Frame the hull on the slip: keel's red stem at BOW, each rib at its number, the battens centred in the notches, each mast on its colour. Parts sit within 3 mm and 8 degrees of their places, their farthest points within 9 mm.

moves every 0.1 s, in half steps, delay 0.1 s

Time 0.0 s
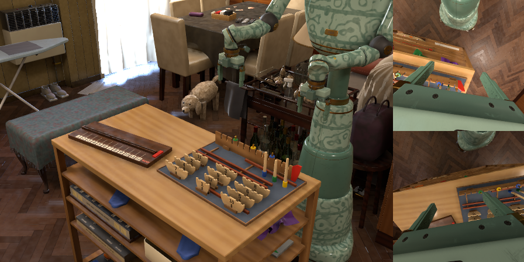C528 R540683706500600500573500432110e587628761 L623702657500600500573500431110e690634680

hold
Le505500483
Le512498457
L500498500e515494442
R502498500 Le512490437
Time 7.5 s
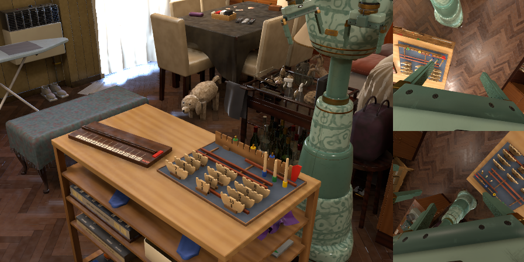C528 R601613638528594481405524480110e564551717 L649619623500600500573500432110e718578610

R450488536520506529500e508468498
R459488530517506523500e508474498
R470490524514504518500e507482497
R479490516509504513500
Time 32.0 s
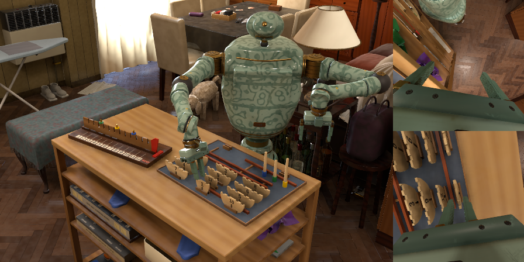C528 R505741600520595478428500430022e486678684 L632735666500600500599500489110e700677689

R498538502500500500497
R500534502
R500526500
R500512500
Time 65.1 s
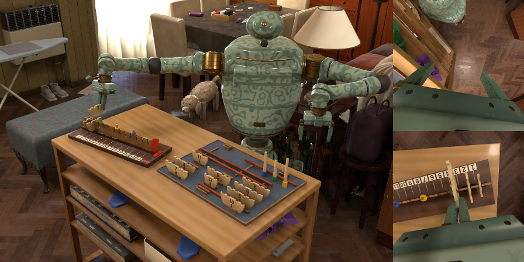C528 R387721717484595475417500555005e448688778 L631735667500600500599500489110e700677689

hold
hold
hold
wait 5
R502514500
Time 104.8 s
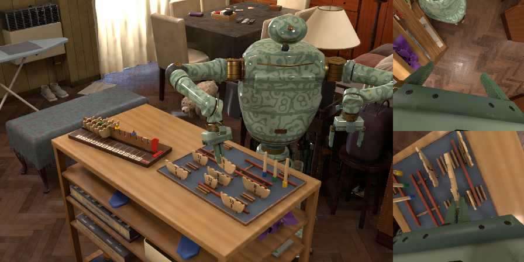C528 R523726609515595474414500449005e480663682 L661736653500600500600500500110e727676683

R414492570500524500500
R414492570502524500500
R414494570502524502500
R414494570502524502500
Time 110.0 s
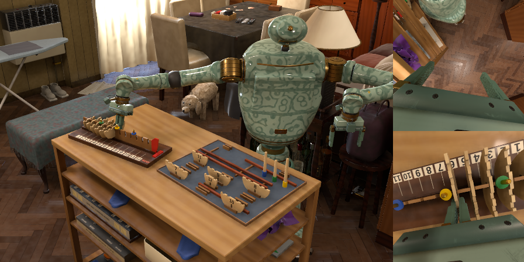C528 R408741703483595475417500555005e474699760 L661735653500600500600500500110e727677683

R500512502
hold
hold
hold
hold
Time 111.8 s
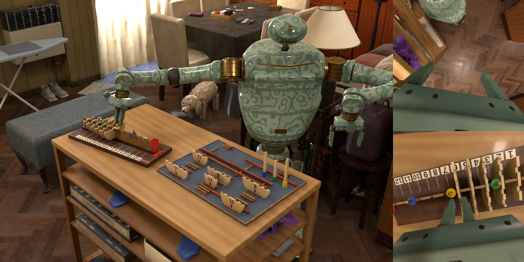C528 R409730701484596475415500553016e473694760 L661735653500600500600500500110e727676683

R559472436500468500500
R562494433500464498500
R564504433500462498500
R564506433500464500503e491502475
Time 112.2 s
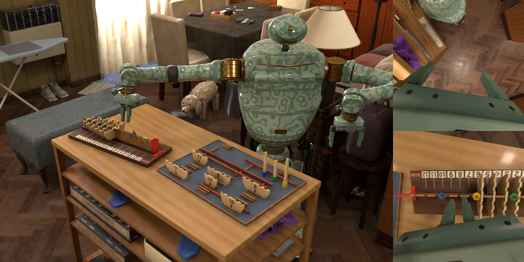C528 R422724688491596473405500532016e471691758 L661735653500600500600500500110e727677683

R564508431500464500500e490502469
R562506433498464498500e490500469
R563506435498464498500
R564506433500464498500
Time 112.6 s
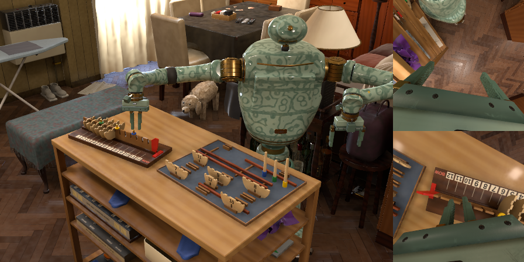C528 R436725673499596471400500504019e468691751 L661735653500600500600500500110e727677683

R564506433500464500500
R563506435498464500500
R565506434498464498500
R564506433498464498500
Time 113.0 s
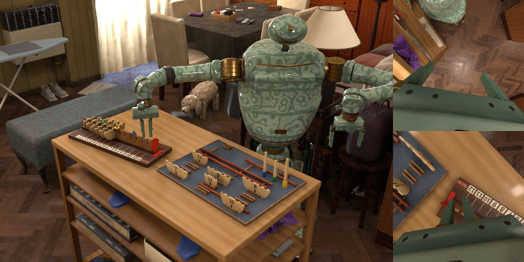C528 R450727658506596472403500477019e465687742 L661735653500600500600500500110e727677683

R562506433498464500500
R563506435500464500500
R563506435500464498500
R561508435498466498503
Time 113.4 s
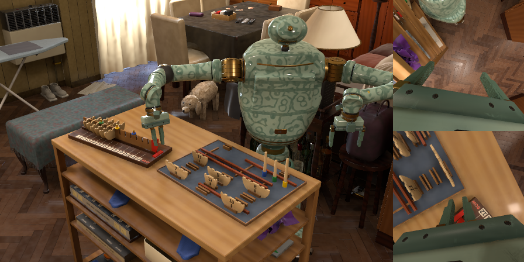C528 R464729643514596475413500451019e464680729 L661735653500600500600500500110e727677683

R551526445498470500500
R541542457498476500500
R522542475498488498500
R507534493500496498500
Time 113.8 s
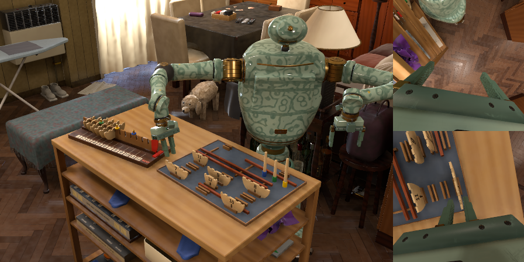C528 R476734631520596479427500432022e465673715 L661735653500600500600500500110e727677683

R500518500
hold
hold
hold
hold
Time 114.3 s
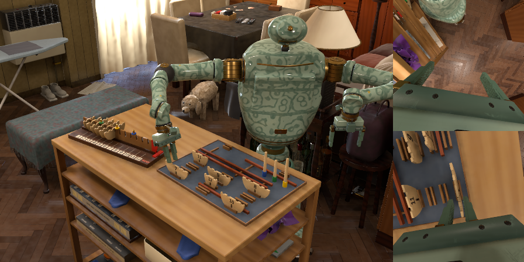C528 R476739630521596479428501431022e465673713 L661735653500600500600500500110e727677683

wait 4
R500512502
R500526502500500500496
R500536500
R500538500
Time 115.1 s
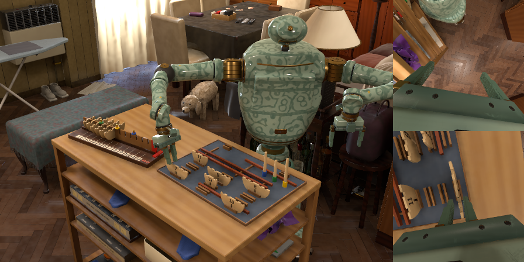C528 R476742630521596479428501431018e465674712 L661735653500600500600500500110e727677683

R500534502
R500526502
R500512500
R500502500498500500497
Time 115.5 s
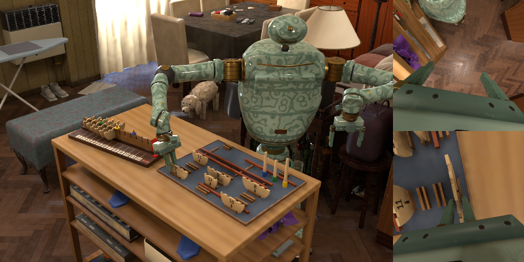C528 R476749630521596479428501431018e465675711 L661735653500600500600500500110e727677683

R500500500498500502497
R500500502500500500484
hold
hold
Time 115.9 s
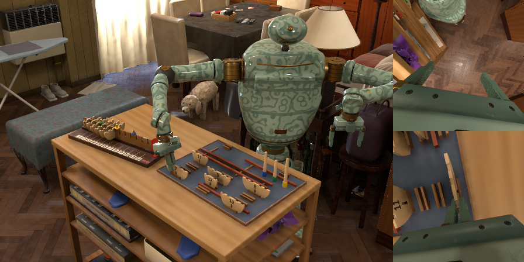C528 R476750630521595479428500431005e465675711 L661735653500600500600500500110e727677683

hold
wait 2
R500482500
R500464500
R500442502
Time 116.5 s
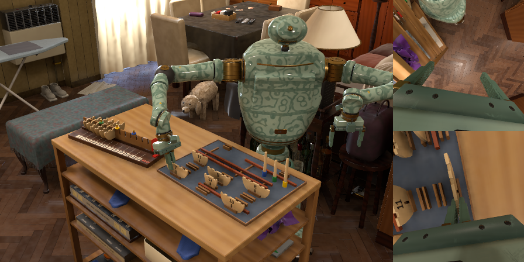C528 R476747630521595479428500431005e465675711 L661735653500600500600500500110e727677683

R497424507500504500500
R485416519500512500500
R472418534502518500500
R456438547502526500500
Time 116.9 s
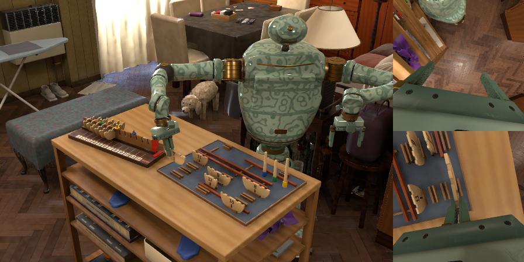C528 R474731632519595477424500435005e464674716 L661736653500600500600500500110e727677683

R448458557500532500500
R445472562500534500500
R443480562502536500500e503532556
R444484560502536500500e506536550
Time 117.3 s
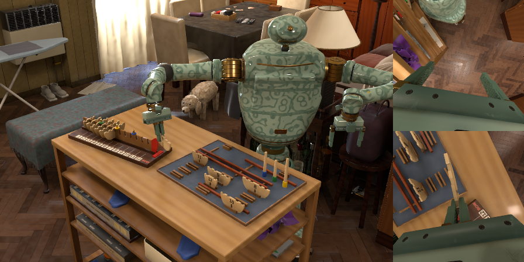C528 R463722645514595473411500455005e463679730 L661735653500600500600500500110e727677683

R445486562502536502500e507532548
R445486564502536502500e508520549
R445486564500536500500e509516545
R443484562500536500500e510518541
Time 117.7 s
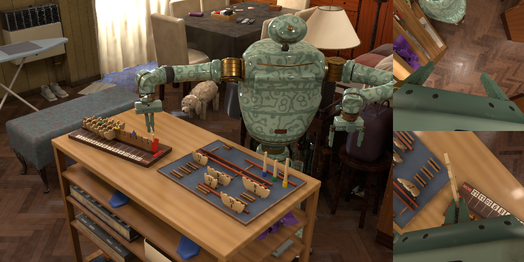C528 R451719658506595471402500481005e465685741 L661736653500600500600500500110e727677683

R443482562500536502500
R443484564502536502500
R443484562502536500500
R443484562502534500500
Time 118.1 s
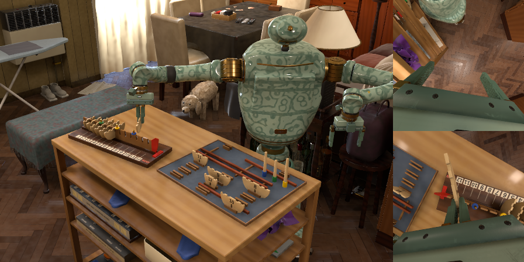C528 R439715672498595470400500508005e467688750 L661735653500600500600500500110e727677683

R443484564500534502500e509504527
R443484564500536502500e508504523
R445486562500536500500
R445498562502534500500
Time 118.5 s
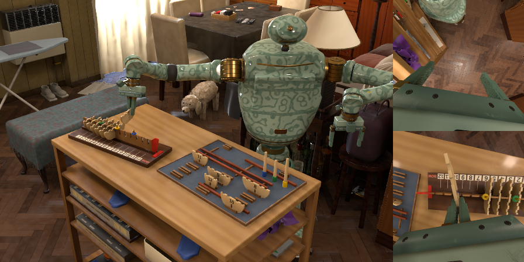C528 R426711686490595472406500534005e469689755 L661735653500600500600500500110e727677683

R449514561502532502500e509496525
R460538546500526502500e510508522
R475558529500516500500e511522516
R486552513500508500500e510526508
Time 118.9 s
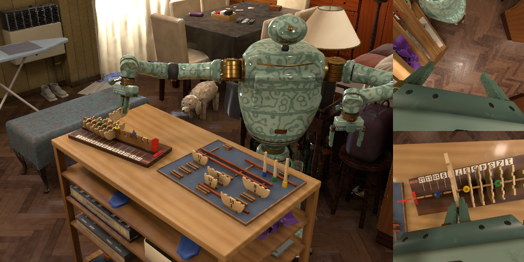C528 R417717697484596475415500553005e471689760 L661735653500600500600500500110e727677683

R497536505
R502518500
hold
hold
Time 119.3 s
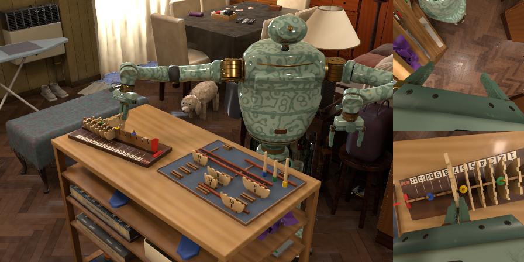C528 R416724698484596476417500555005e473693761 L661735653500600500600500500110e727677683

hold
hold
R500498502
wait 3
R498514500
R498528500
R500532500
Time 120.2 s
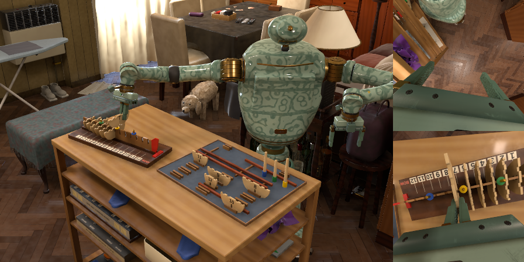C528 R415725698484596476417500555005e473693762 L661735653500600500600500500110e727677683

R500532500
R500530502
R500530502
R500530502e506520499
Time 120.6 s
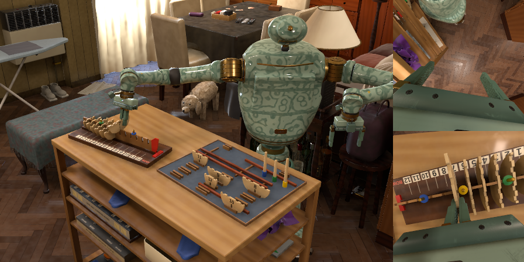C528 R415732698483595475417500555005e474696762 L661735653500600500600500500110e727677683

R500528502
R500518500
R500510502
hold
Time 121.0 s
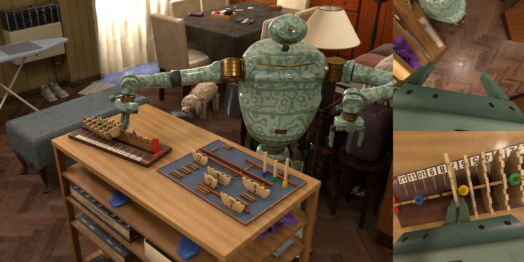C528 R415737698483595475417500555005e475699762 L661736653500600500600500500110e727677683

hold
R500508502
R498516502
R498520502
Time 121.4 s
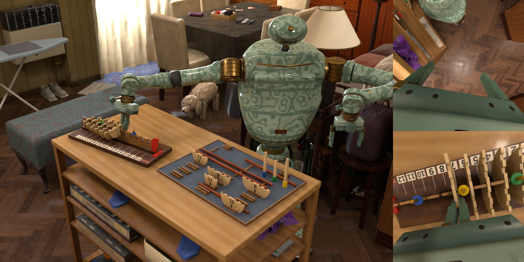C528 R415738698483595475417500555005e475699762 L661735653500600500600500500110e727677683

R498522502
R500520502
R500518502
R498512502
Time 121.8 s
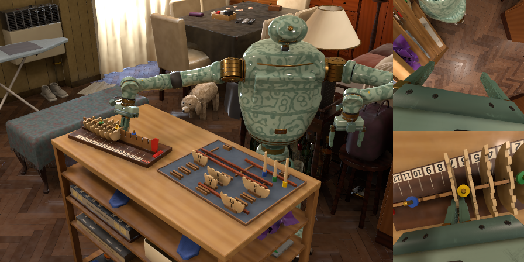C528 R415742698483595475417500555005e476701762 L661735653500600500600500500110e727677683

hold
hold
R500506502
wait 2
R498504502504500497511
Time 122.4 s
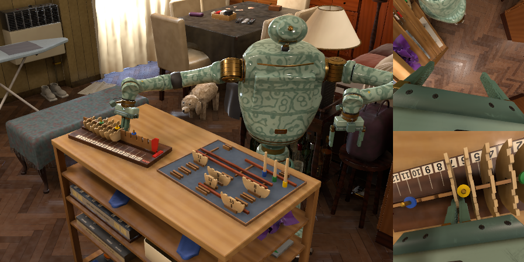C528 R415742698483595475417500555005e476701762 L661735653500600500600500500110e727677683

R498502502
R500498500
hold
hold
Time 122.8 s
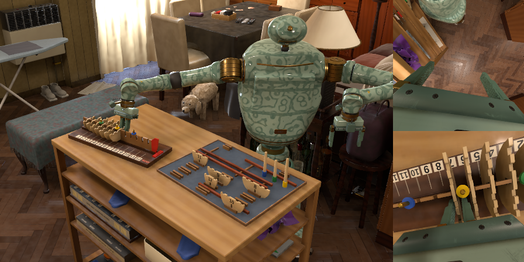C528 R415743698484596476417500555016e475701762 L661735653500600500600500500110e727677683

hold
hold
R500482500
R500460500e496488499
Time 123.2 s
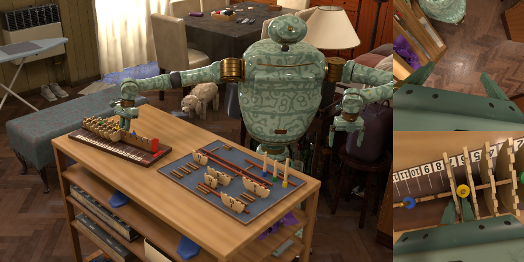C528 R415742698484596476417500555016e475700762 L661735653500600500600500500110e727677683

R506438497e494480499
R515422491500496500500e490468500
R537426472500490500500
R561442456500484500500
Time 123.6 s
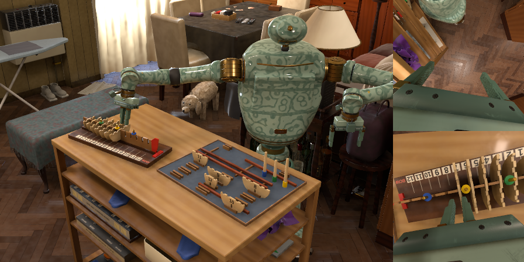C528 R418728697484596475415500553016e474696762 L661736653500600500600500500110e727677683

R576468442500478500500
R584492439500476500500e495504487
R589502436500476500500e494510481
R589504436500476498500e492506477
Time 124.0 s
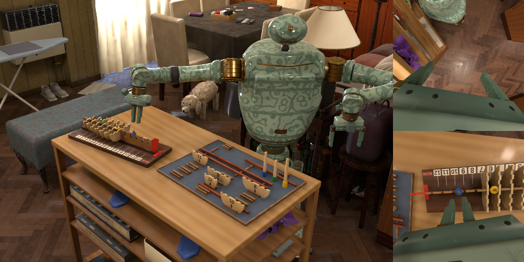C528 R435722684488596474408499539016e472693760 L661735653500600500600500500110e727676683

R591504435500474498500e488500470
R589504434498474498500e487498466
R587504436498476498500e486496460
R588504438500476498503e483488456
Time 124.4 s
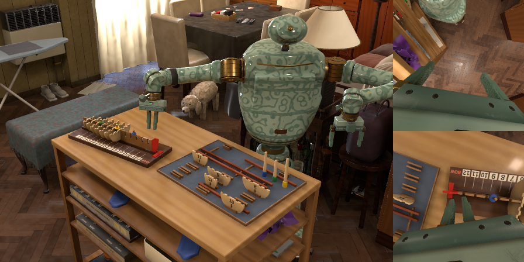C528 R454723669493596472402500521016e470693754 L661735653500600500600500500110e727677683

R589504436500474498500e482484450
R591504433500474500500e483480442
R589502434498476500500e484470438
R589502436498476498500e487462431
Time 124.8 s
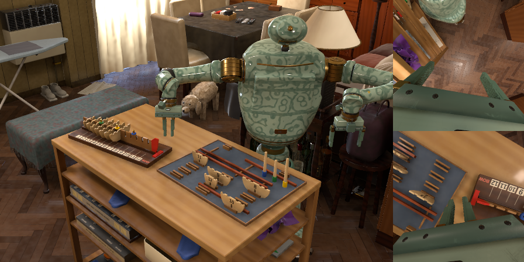C528 R474724655498596471400499503019e466689743 L661735653500600500600500500110e727677683

R589504436500474498500
R587502436498474498500
R590504438498476498500
R590504438498476498500
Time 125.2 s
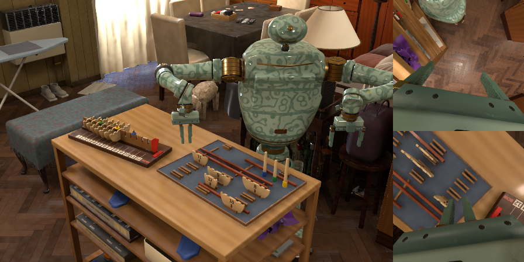C528 R493725641504596471401499484019e463679726 L661735653500600500600500500110e727676683

R589502436500476498500
R589502434500476498500
R589502436498476498500
R589502436498474498500
